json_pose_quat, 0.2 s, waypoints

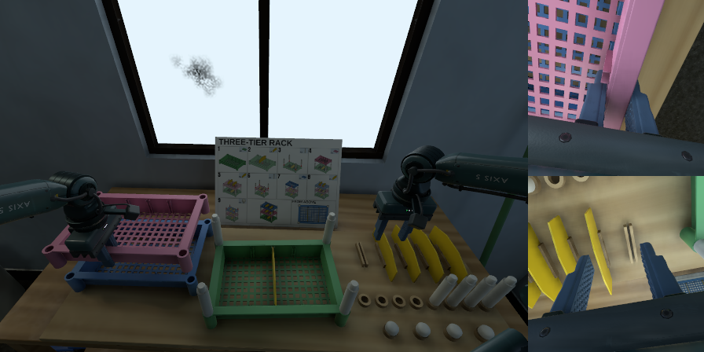R 381 -471 180, 1 1 -100, 39 92 1, 50. L 583 169 154, 0 1 -100, -92 40 1, 18. Base. Head -22 37. Camera 111 -32 666, 75 -29 -60, -37 -93 0
{"right": {"position": [0.381, -0.471, 0.180], "rotation": [0.002, 0.200, 0.980, 0.004], "gripper": 0.050}, "left": {"position": [0.583, 0.169, 0.154], "rotation": [0.002, -0.547, 0.837, 0.004], "gripper": 0.018}, "base": [0.000, 0.000, 0.000], "head": [-0.376, 0.640]}

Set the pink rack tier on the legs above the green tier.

{"right": {"position": [0.380, -0.471, 0.180]}, "left": {"position": [0.583, 0.169, 0.165], "rotation": [0.003, -0.547, 0.837, 0.002], "gripper": 0.000}}
